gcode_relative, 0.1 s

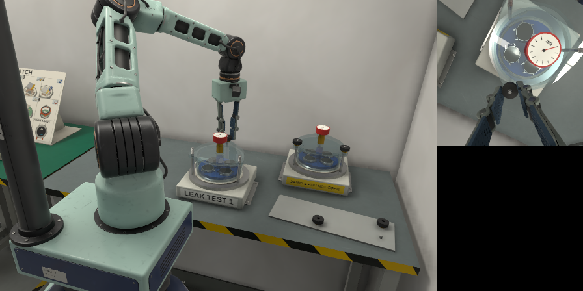R 535 -63 1006, 0 0 -100, -70 71 0, 28. Base. Camera -475 -323 1437, 87 25 -41, 29 -96 3

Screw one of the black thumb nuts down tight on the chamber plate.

G91 G1 X0.0 Y0.0 Z0.0 A0.0 B-0.6 C-11.3 S18.0
